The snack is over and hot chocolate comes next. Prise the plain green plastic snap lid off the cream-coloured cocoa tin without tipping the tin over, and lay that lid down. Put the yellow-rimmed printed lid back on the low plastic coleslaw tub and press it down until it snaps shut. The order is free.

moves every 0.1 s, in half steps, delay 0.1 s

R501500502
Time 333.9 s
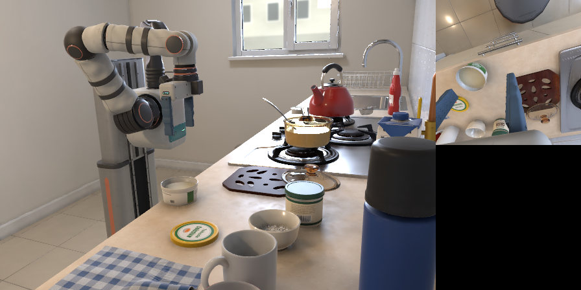C515 R476559501500600500541500591096e409501502

R501496502
R501486502e499488498
R501474504e501474497
R501464504e501464497
R503454501e500460500
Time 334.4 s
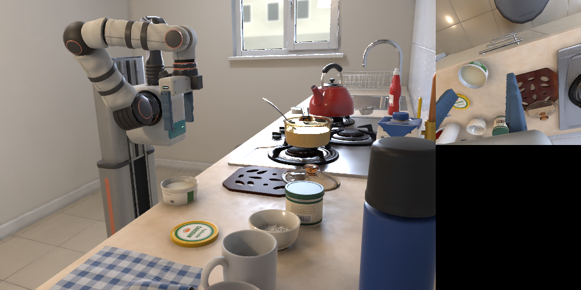C515 R476555501500600500541500591096e409498502

R503448501e499458504
R501454502e499460503
R501460502e499462496
R501462502e499462496
R503460501e499462498
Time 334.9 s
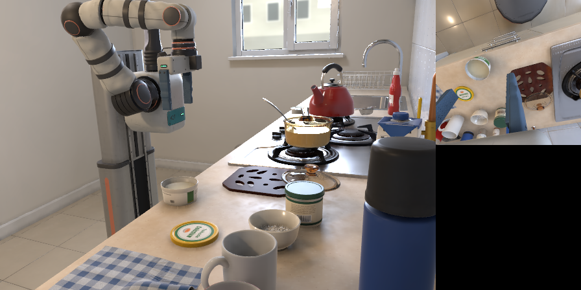C515 R476541501500600500541500591096e409484503

R503462501e499464498
R501464502e499464496
R501462502e499462496
R501462502e499462496
R501462504e499462498
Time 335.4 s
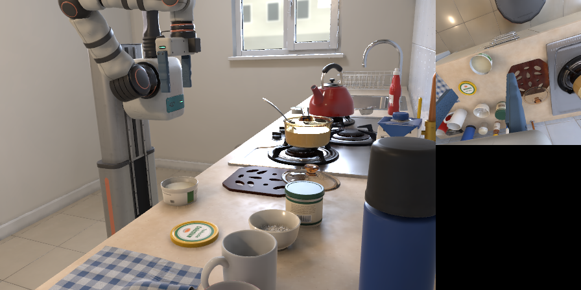C515 R476531501500600500541500591096e409475503

R503462503e499462498
R503460501e499462498
R501462502e499464496
R501470502e499466492
R501482502e500474489
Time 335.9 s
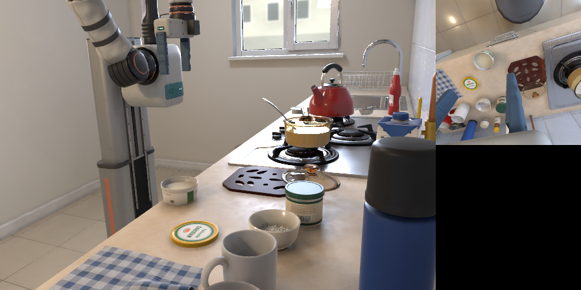C515 R476521501500600500541500591096e409464503

hold
hold
hold
hold
hold
R503498501
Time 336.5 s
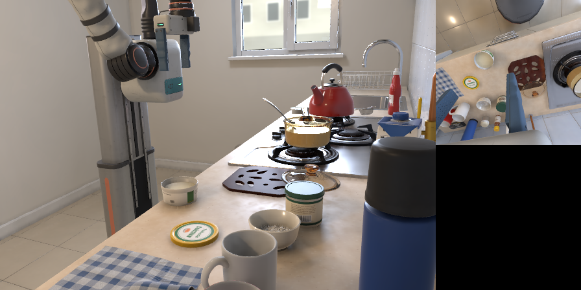C515 R476519501500600500541500591096e409461502

R508496493499506496500
R515492482497512491500
R519488468496518482500
R525484455498528475500
R531480443498536471500
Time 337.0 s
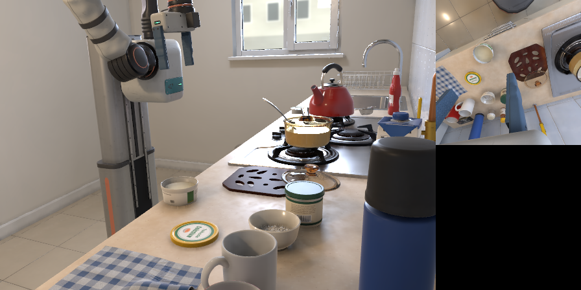C515 R479517496510599498551497586096e408463499

R537476430499544466500
R541474418503552461500
R542476407508558457500
R540478395516564454500
R540484384523572452500
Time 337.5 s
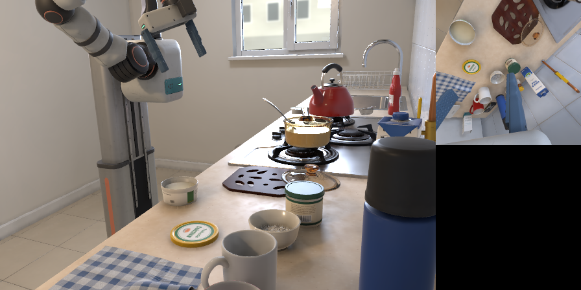C515 R489511473543590490579468552096e403478485

R538494379530576452500
R538506377536578451500
R536524377545578453500
R536542384550578455500
R541560393556576459500e547596477
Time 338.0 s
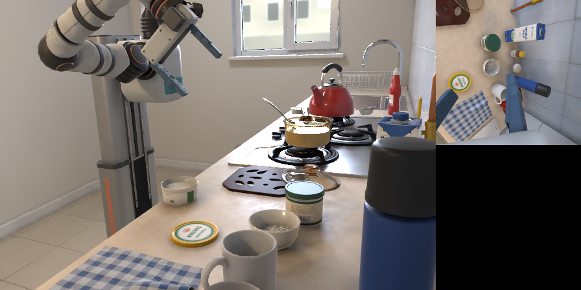C515 R499514438568570478565428474096e407505471

R544576406557572463500e554594485
R548592424558568467500
R555600445558562473500
R558604465556556478500
R561604485551550482500
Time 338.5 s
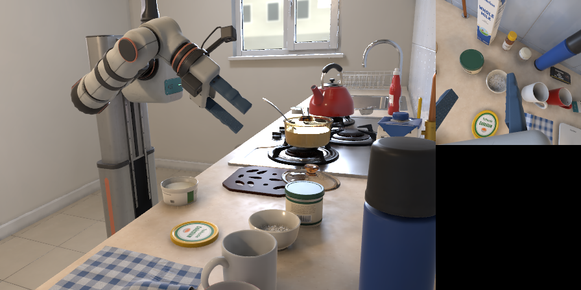C515 R512538417572563469506451413096e423531468

R559598501546542486500
R555590513541536490500
R550578521535530492500
R542564523528524495500
R533546522522516497500
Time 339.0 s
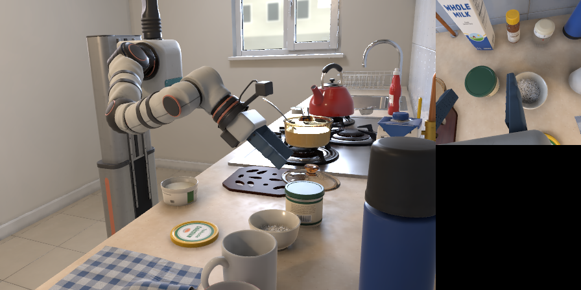C515 R528564418567568471468490406096e440545473

R524530519514510497500
R511516513508506499500
R503506508
hold
hold
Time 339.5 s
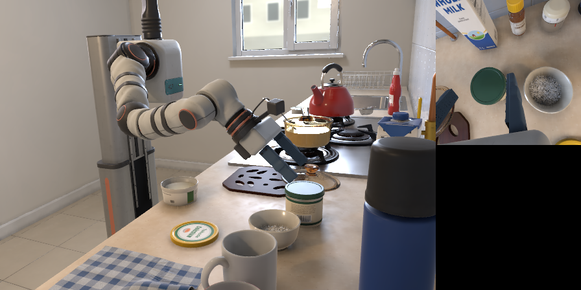C515 R533570421566570472461500408096e445547476

hold
hold
R499496504
R498496505
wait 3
R500504506497500491500
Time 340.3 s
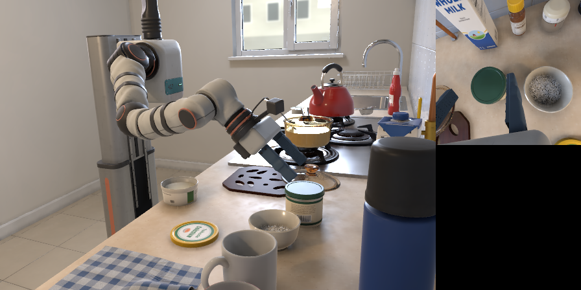C515 R533570421566570473462500408096e445548476

R501514508492500482500
R503528508489500474500
R505542509487500469500
R506552506487500469500
R507556502488500470500
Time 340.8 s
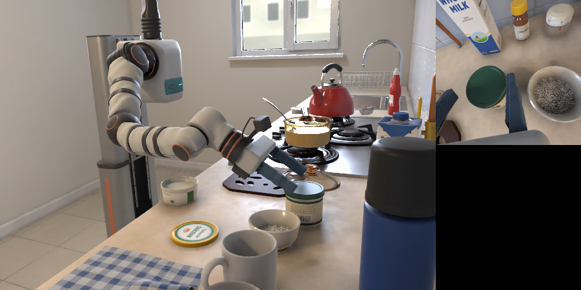C515 R534579422581549467462501408096e437557480

R504546501491500480500
R501528502495502491490
R502512512
R505502520497500499500
R505498515
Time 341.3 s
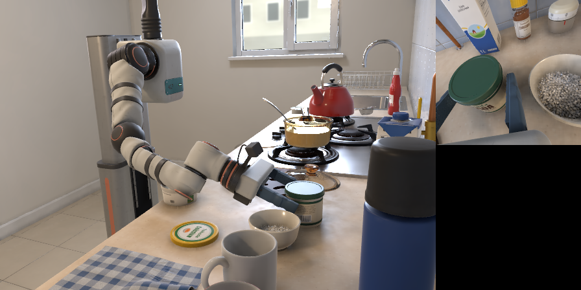C515 R535587423585539464461500408086e437562485

R503498508
hold
R499498503500500500460
R499498503500500500460
R499498503500500500460
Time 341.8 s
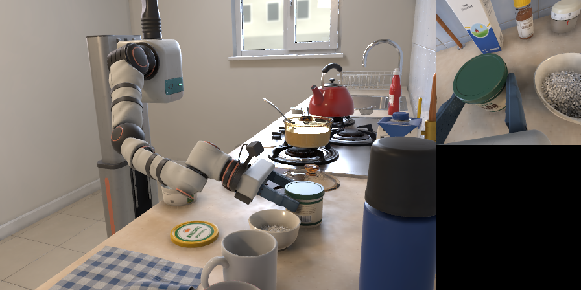C515 R535587424585539464461500408073e437563486

R499498504500500500490
R499498504500500500490
R499498503500500500490
hold
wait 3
R501504502501500504500
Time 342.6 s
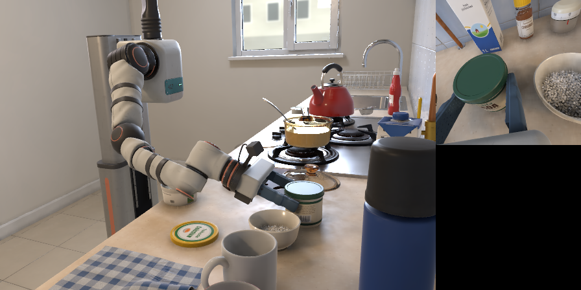C515 R535587425585539464461500408073e437563486

R501508504505500509500
R499510504508498518500
R498512505512498530500
R497510503514500535500
R496510501514500535500
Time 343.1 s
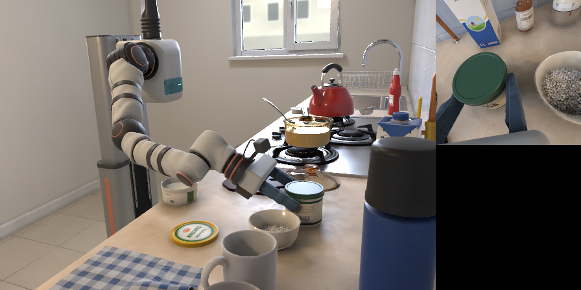C515 R535587425577555468461501408074e440558482

R496510501514500535500
R496508501511500532510
R496504501505500515500
R498496501496500495500
R498490501494500487500
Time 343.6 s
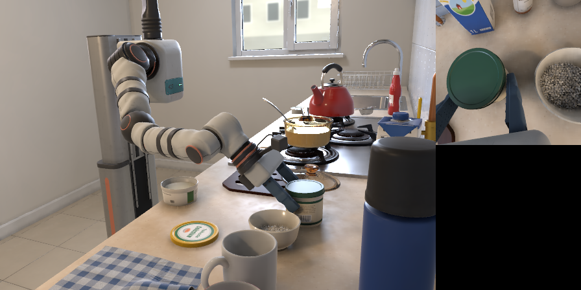C515 R535588425567569472461501408084e446554480

R496494501495500491500
hold
R501498502499500498500
hold
hold
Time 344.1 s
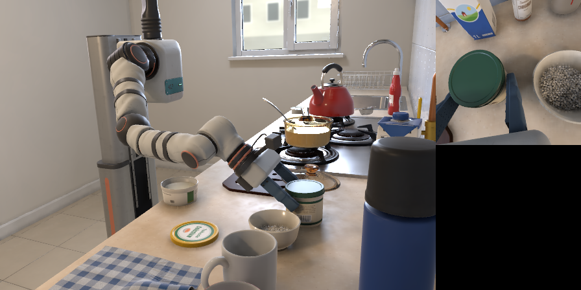C515 R535587424571564470461500408084e443556481

R503496503493500486500
R506492504487500469500
R505492507485500463500
R504494505484500467500
R501496502491500480500
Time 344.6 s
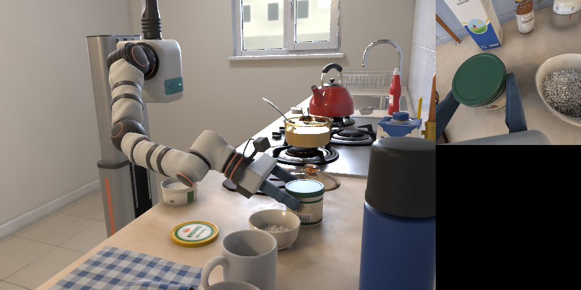C515 R536586425582545466462501408084e438560483

hold
hold
R501500504497500499460
R499498504497500499460
R499498503500502500460
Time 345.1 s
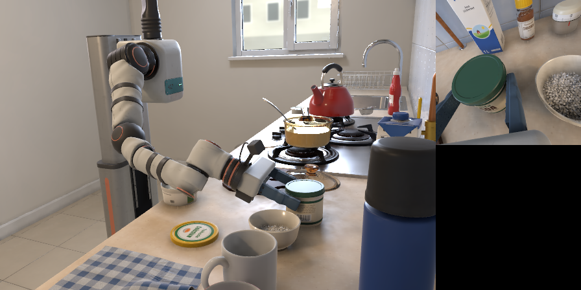C515 R536586425585539465462500408080e437562486

R499498503500502500460
R499498503500500500490
R499498503500498500490
R501500502501500502490
R499504503501500504500
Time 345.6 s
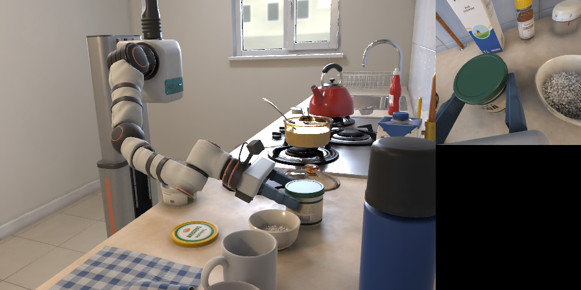C515 R536586425585539465462500408073e437562486

R499510504503500508500
R499512504506500517500
R499512504510498524500
R499512503512498528500
R497510503511498530500
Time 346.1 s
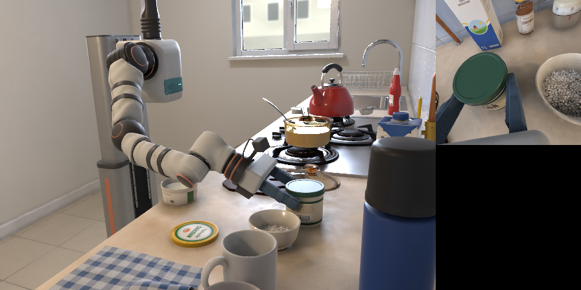C515 R536586425580549466461501408074e439560484

R496510501511500530500
R496510501512500528500
R496510501510500528500
R497508503509500526510
R499504503503500509500
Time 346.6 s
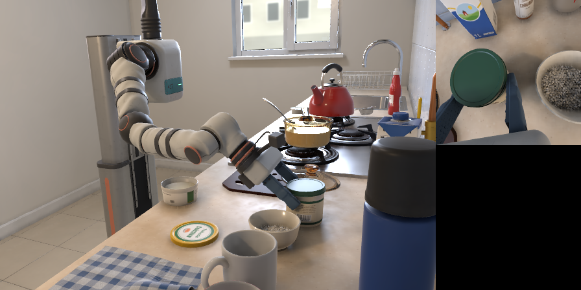C515 R535586425567568472461501408074e445555480

R498500501495500493500
R499494498492500490500
R498494501495500491500
hold
R499498503
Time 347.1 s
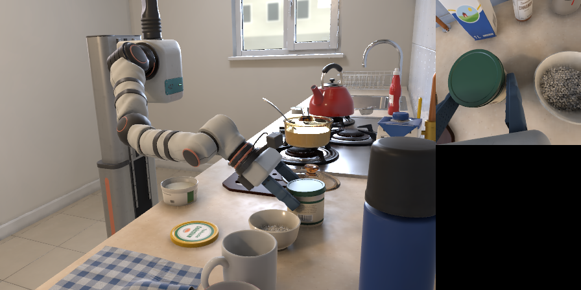C515 R535586425570564470461500408084e443555481

hold
hold
R499498503
R499498503499500496500
R503496503492500484500
R506494506488498470500
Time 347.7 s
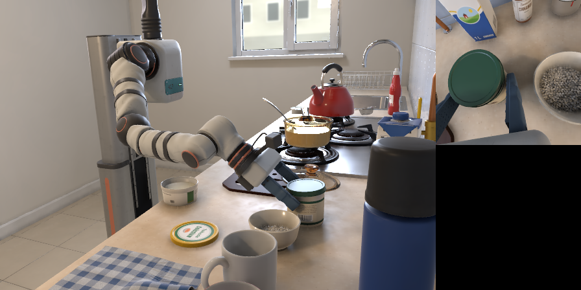C515 R535586424572562470461500408084e443556481

R506494506486498465500
R504496505486500467500
R499498503491502480500
R499498503495502493500
hold
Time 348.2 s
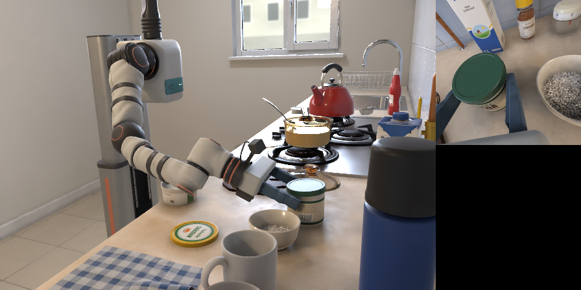C515 R536586425585540465461501408084e438562485

R501498502500500500460
R499498503500500500460
R499498503498500501460
R499498503498500501490
R499500503500500500490
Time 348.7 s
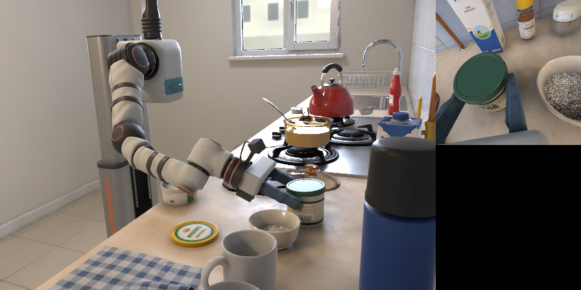C515 R536586425585539464461500408073e438562485

R499504503501500504490
R499510503503500508500
R499512504505500515500
R499512504509498525500
R499512503510498528500
